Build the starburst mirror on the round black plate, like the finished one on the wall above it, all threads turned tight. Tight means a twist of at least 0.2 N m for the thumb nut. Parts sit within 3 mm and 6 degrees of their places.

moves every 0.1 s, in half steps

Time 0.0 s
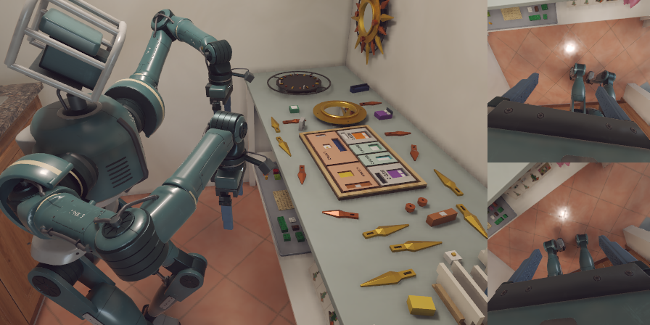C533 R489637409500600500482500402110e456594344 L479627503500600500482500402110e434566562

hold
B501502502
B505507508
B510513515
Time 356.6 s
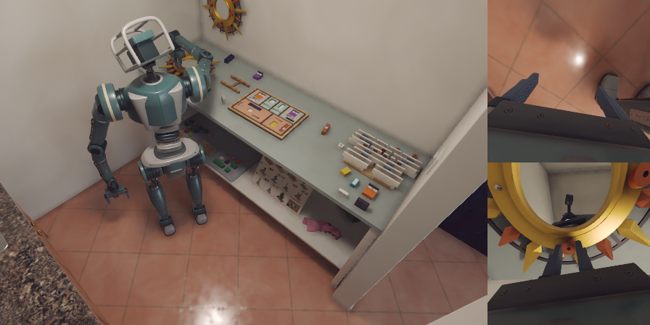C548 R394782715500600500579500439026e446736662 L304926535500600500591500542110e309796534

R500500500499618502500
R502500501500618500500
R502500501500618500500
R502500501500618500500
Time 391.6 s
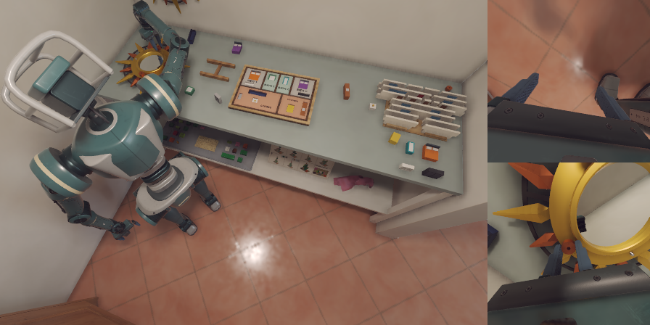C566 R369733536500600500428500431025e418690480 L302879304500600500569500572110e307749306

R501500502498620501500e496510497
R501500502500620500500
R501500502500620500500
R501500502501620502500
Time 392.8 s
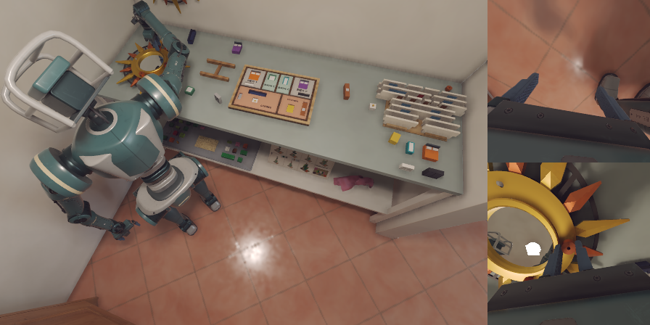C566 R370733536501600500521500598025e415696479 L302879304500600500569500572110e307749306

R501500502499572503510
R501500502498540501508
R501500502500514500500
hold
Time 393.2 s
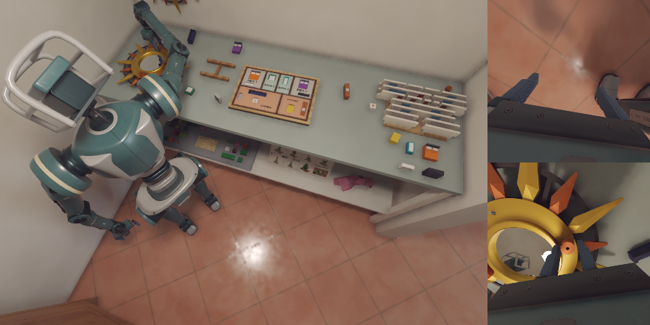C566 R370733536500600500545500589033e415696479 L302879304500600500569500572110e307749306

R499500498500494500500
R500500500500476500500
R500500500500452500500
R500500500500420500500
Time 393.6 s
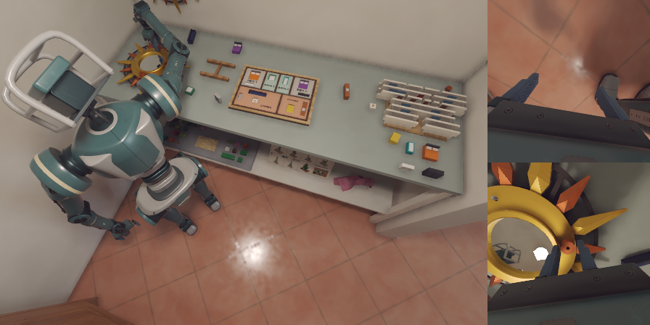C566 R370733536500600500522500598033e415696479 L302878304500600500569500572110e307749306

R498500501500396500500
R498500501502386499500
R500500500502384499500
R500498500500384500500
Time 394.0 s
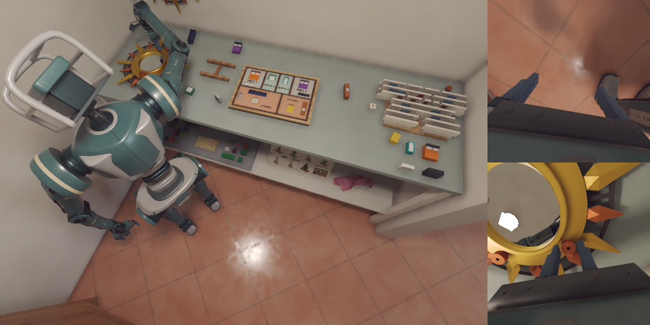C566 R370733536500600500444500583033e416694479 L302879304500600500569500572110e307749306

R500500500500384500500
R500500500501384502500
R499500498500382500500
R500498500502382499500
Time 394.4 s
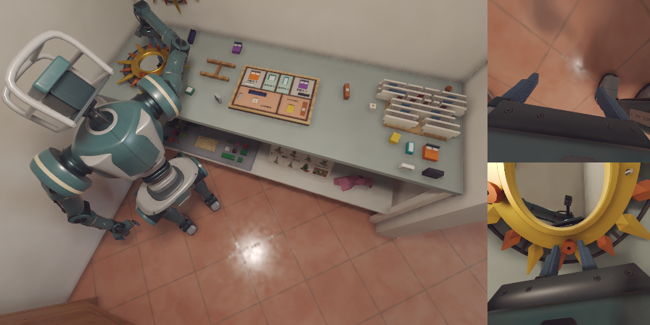C566 R370733536500600499401500514033e417692480 L302878304500600500569500572110e307749306

R500500500502384499500
R500500500502384499500
R500500500500384500500
R500500500500384500500e500500500
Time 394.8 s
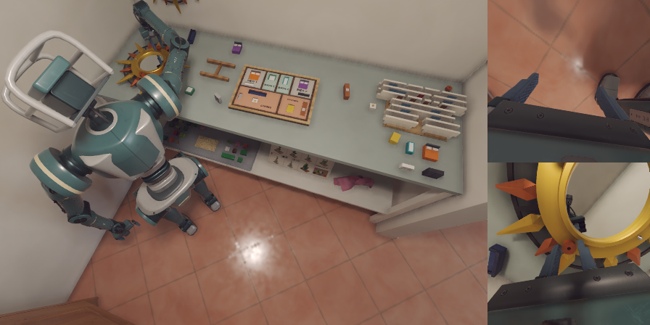C566 R370733536500600499423500436033e417691480 L302879304500600500569500572110e307749306

R500500500500384500500
R499500498502382499500
R500500500502382499500
R500500500500384500500
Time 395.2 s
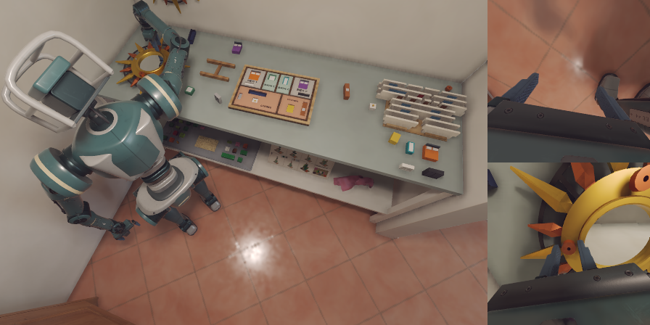C566 R370733536501600500497500400033e418690480 L302878304500600500569500572110e307749306

R501500502500384500500
R501500502500384500500
R500500500502384499500
R500500500502384499500
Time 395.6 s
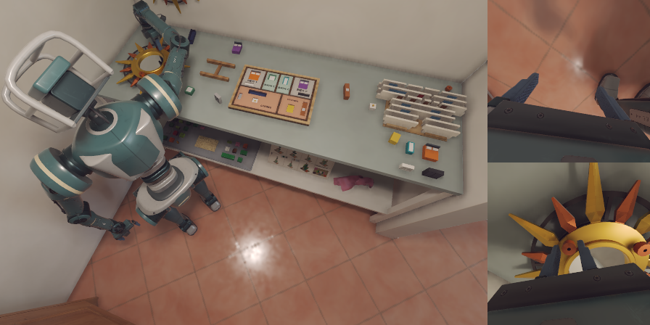C566 R370733536501600501572500431033e418689480 L302878304500600500569500572110e307749306

R500500500500382500500
R500500500500382500500
R500500500502388499500
R500500500502408499500
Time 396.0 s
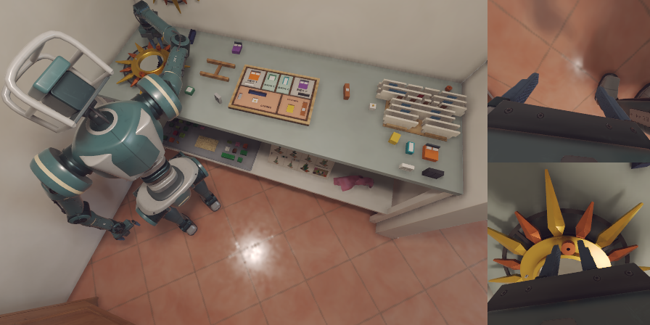C566 R370733536500600501600500505033e419688480 L302878304500600500569500572110e307749306

R500500500500432500481
R500500500500462500500
R500498500500486500500
hold
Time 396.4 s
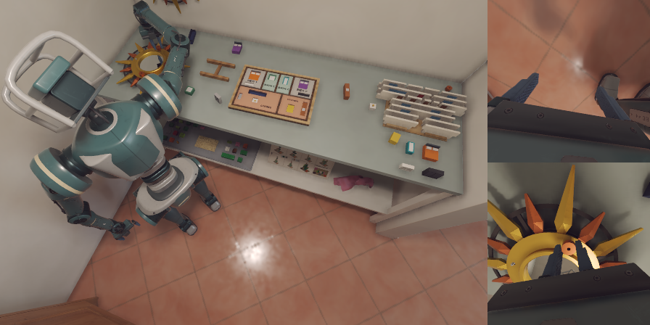C566 R370734536500600501596500529026e420687480 L302879304500600500569500572110e307749306

hold
hold
R502498499499524498500
R502498499499552498500
R503500501500582500500
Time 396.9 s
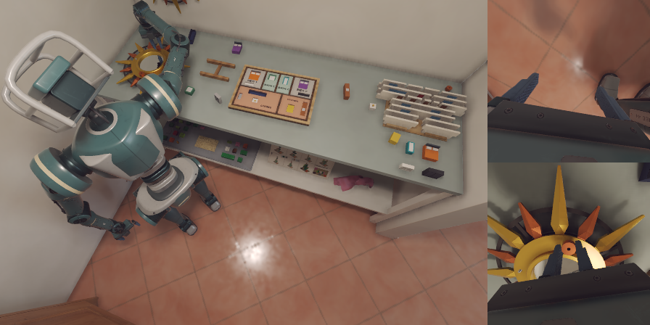C566 R370734536500600500600500505025e419688480 L302879304500600500569500572110e307749306

R503500501500602500500
R503500501498614501500
R502500499498618501500
R502500499500618500500
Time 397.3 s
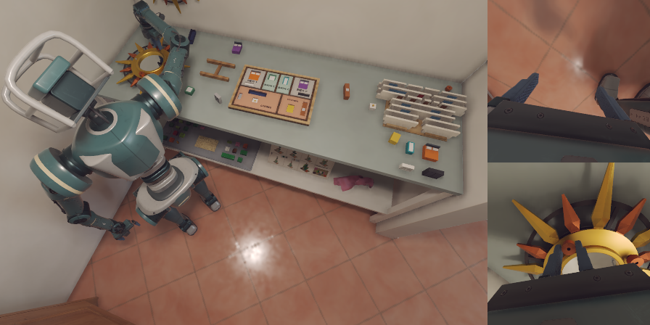C566 R370734536500600500572500431025e419688480 L302878304500600500569500572110e307749306

R502500499500618500500
R502500499498618501500
R502500499498618501500e495512498
R502500499498616501500
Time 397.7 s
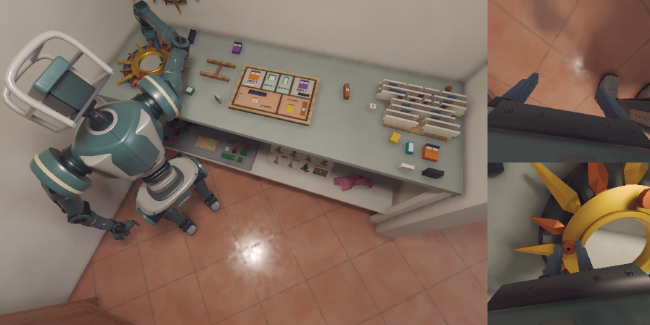C566 R370734536500600500497500400025e418690480 L302879304500600500569500572110e307749306

R502500499500616500500
R502500499497618499500
R502500499497618499500
R502500499498616501500
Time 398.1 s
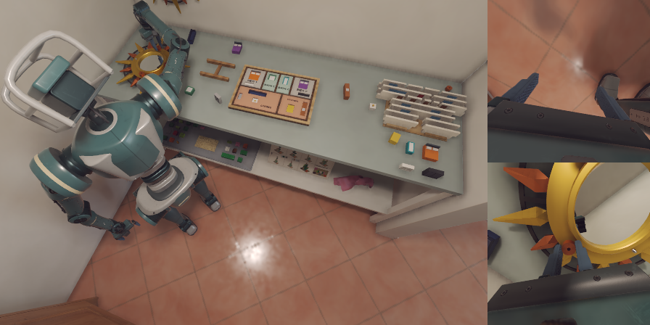C566 R370734536500600500423500436025e418691480 L302879304500600500569500572110e307749307

R500500500500616500500
R500500500498618501500
R500500500498618501500
R500500500498616501500
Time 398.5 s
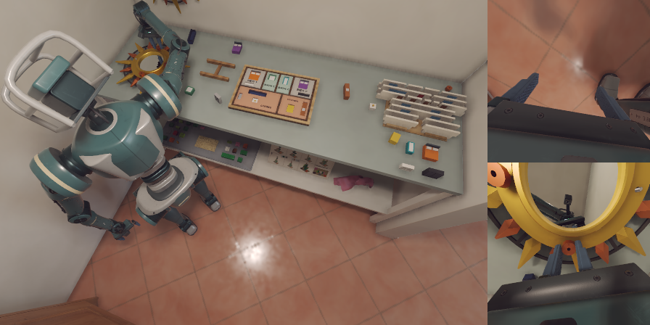C566 R370734536500600500401500514025e417693479 L302879304500600500569500572110e307749307

R500500500498616501500
R500500500498618501500
R500500500498618501500
R500500500500616500500
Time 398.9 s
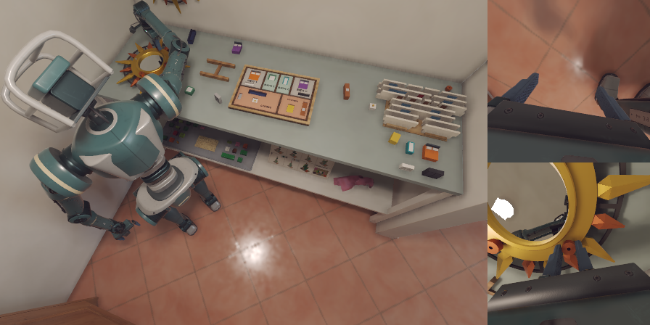C566 R369734536500600500445500583025e417694479 L302879304500600500569500572110e307749307

R500500500500616500500e494514497
R500500500498616501500
R500500500498614501500
R500500500500594500500
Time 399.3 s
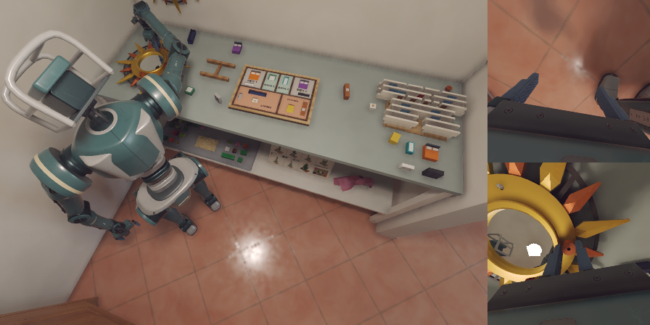C566 R369734536500600500523500597025e415696479 L302878304500600500569500572110e307749307

R500500500500568500510
R500500500500538500508
hold
hold
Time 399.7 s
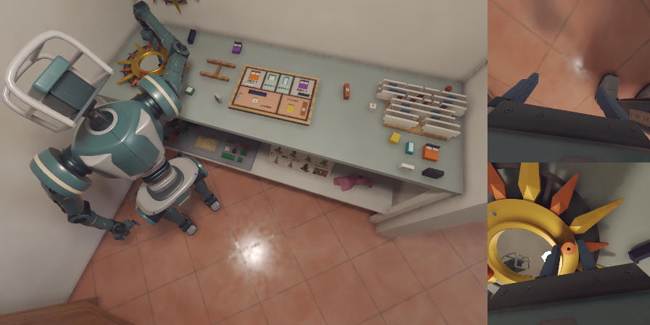C566 R370734536500600501545499589033e415697479 L302878304500600500569500572110e307749307

R500500500500496500500
R500500500500476500500
R500498500500450500500
R500498500500420500500
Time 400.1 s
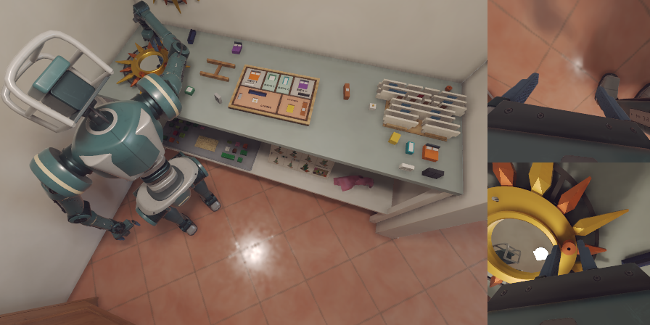C566 R369734536500600500522500598033e415696479 L302878304500600500569500572110e307749307

R500500500500398500500
R502502499502388499500
R502500499502384499500
R500498500502384499500
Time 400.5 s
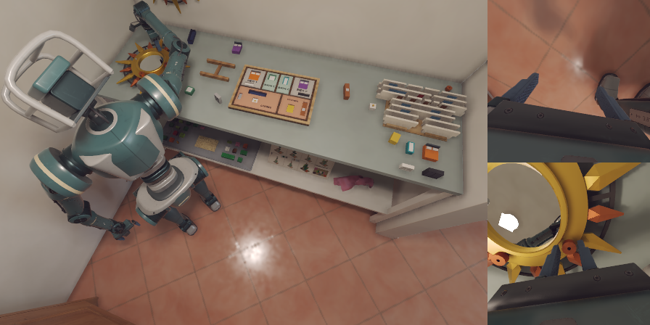C566 R370734536500600500445500583033e417695479 L302878304500600500569500572110e307749307

R500500500502384499500
R501502502502384499500
R500500500500384500500
R500498500500384500500
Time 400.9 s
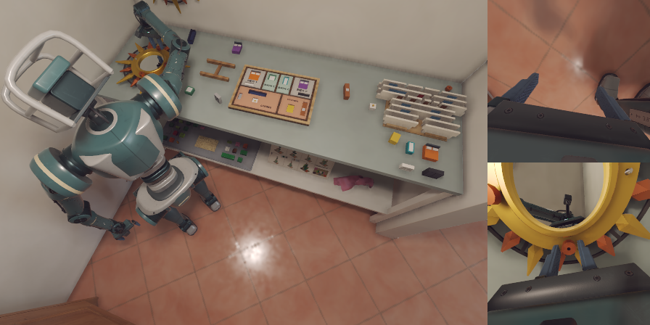C566 R370734536500600500401500515033e417693479 L302879304500600500569500572110e307749307

R500500500502384499500
R500500500502384499500
R500500500502384499500
R500500500500384500500
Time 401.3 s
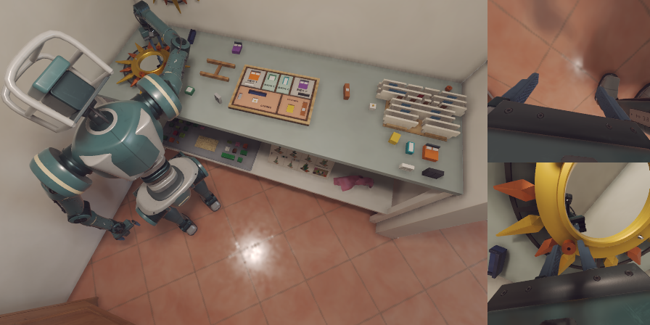C566 R370734536500600500423500437033e418691480 L302879304500600500569500572110e307749307

R500500500500384500500
R500500500500384500500
R500500500502384499500
R500500500502382499500
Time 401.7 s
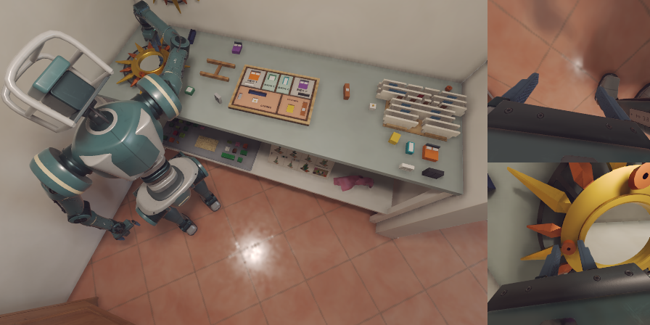C566 R370734536500600500495500400033e418690480 L302878304500600500569500572110e307749307

R500500500502382499500
R502500499500384500500
R500500500500384500500
R500500500500384500500
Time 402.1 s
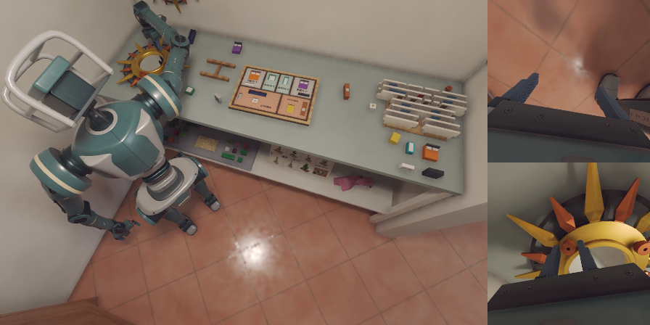C566 R370734536500600500571500430033e419688480 L302878304500600500569500572110e307749307

R500500500502384499500
R500500500502384499500
R500500500500388500500
R500500500500408500500
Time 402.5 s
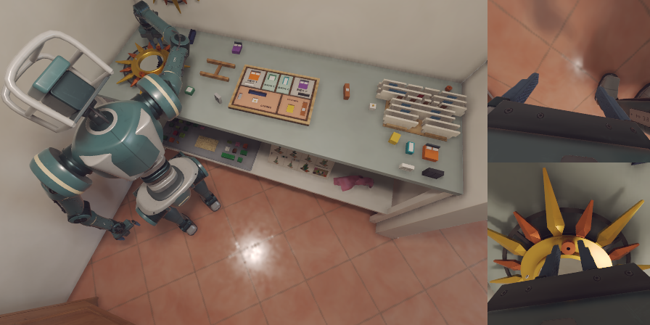C566 R370734536500600500600500503033e419687480 L302879304500600500569500572110e307749307

R500500500500432500481
R500498500500462500500
hold
hold
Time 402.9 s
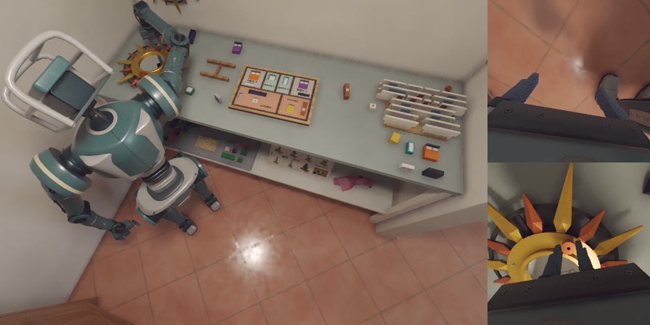C566 R370734536500600500596500526026e419687480 L302879304500600500569500572110e307749307

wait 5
R503498501
hold
hold
R503498501500522500500
R503498501500550500500e499510498
R503498501500582500500
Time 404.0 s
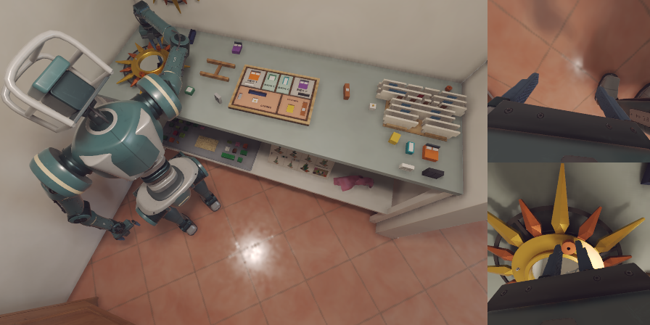C566 R370734536500600500599500510026e419688480 L302879304500600500569500572110e307749307

R503498501500604500500
R503498501500614500500
R503498501498618501500
R503498501498618501500
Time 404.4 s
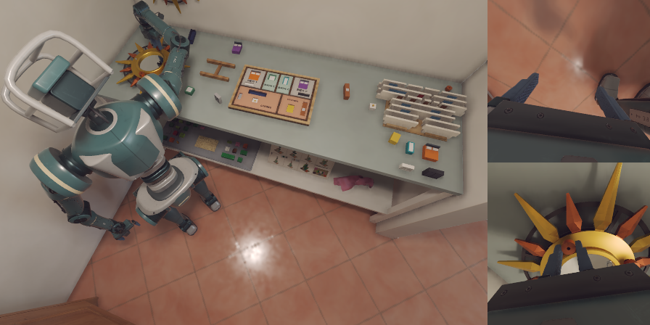C566 R370734536500600500578500438026e419689480 L302879304500600500569500572110e307749307

R503498501498618501500
R503498501500618500500
R503498501499618498500
R503498501497618499500
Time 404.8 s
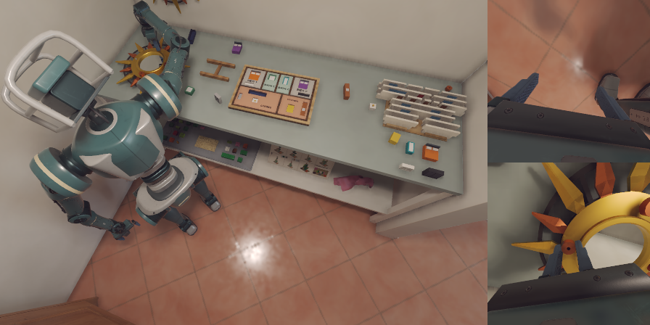C566 R369734536500600500507500400026e418690480 L302879304500600500569500572110e307749307

R503498501498618501500
R504498500498618501500
R504500500498618501500
R504500500497618499500
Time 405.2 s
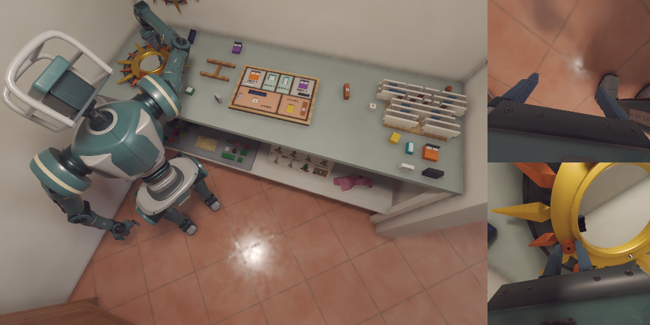C566 R370734536499600500431500428026e418691480 L302879304500600500569500572110e307749307

R504500500497618499500
R502500499498620501500
R502500499498620501500
R502500499498618501500
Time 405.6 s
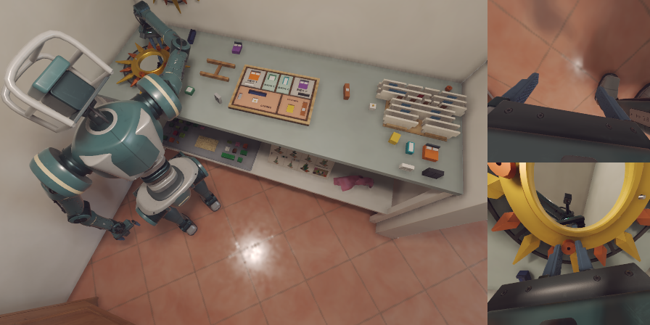C566 R370734536500600500400500504026e418692480 L302879304500600500569500572110e307749307

R504500498498618501500
R504500498498618501500e495514498
R502500499498618501500
R502500499498618501500
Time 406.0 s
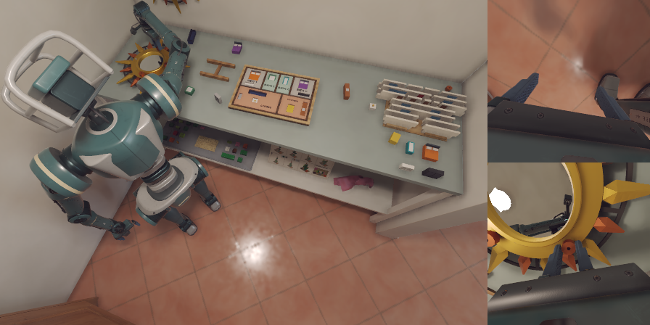C566 R370734536500600500436500577026e417694479 L302879304500600500569500572110e307749306

R502500499498618501500
R502500499498616501500
R502500499500614500500
R502500499499594498500
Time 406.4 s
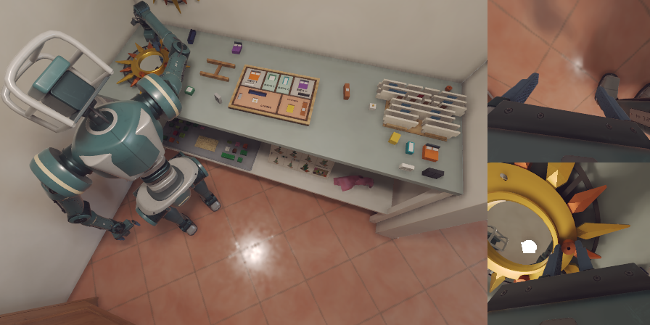C566 R370734536500600501514499599026e416696479 L302879304500600500569500572110e307749306

R502500499497568499510
R502500499498538501508
hold
hold
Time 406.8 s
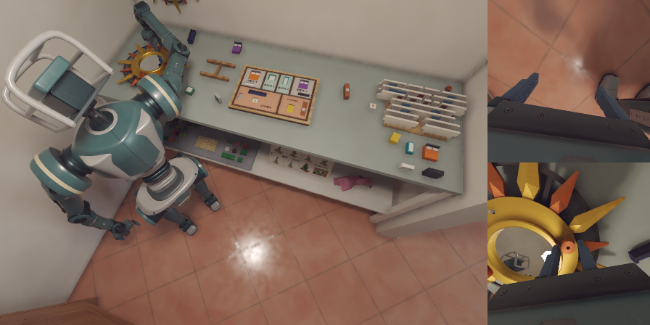C566 R370734536500600500545500589034e415697479 L302878304500600500569500572110e307749306

R500498500500496500500
R500498500500476500500
R500500500500452500500
R500500500502422499500
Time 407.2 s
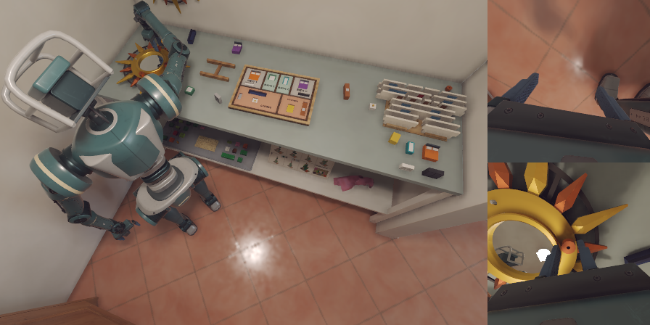C566 R370734536500600500529500596034e416696479 L302878304500600500569500572110e307749306

R501500502502398499500
R500500500502386499500
R498500501500384500500
R498500501500384500500
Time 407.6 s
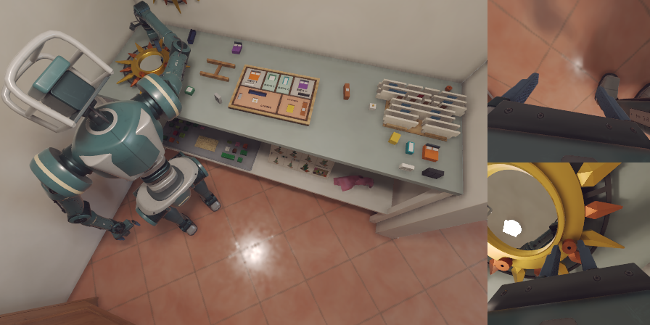C566 R370734536500600500454500589034e417694479 L302878304500600500569500572110e307749306

R500500500500384500500
R502500499502384499500
R500500500502386499500
R500500500500386500500
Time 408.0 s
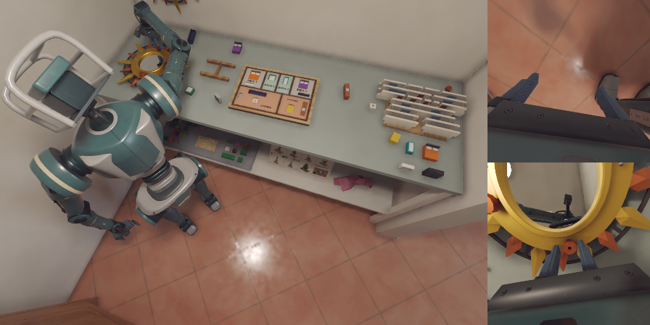C566 R370734536500600500403500526034e418693479 L302878304500600500569500572110e307749306

R500500500500384500500
R500500500502384499500
R500500500502384499500
R500500500500384500500
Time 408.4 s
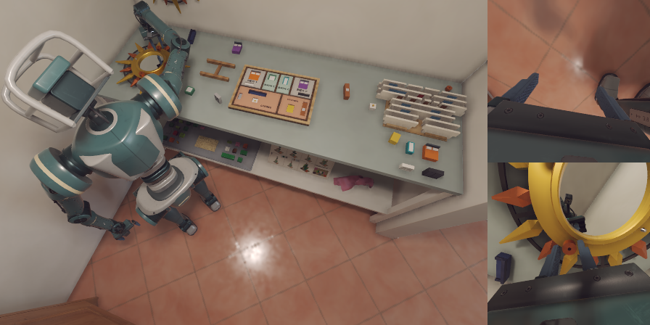C566 R370734536500600500416500446034e418691480 L302879304500600500569500572110e307749306

R500500500500384500500
R500500500500384500500
R500500500502384499500
R500500500500386500500
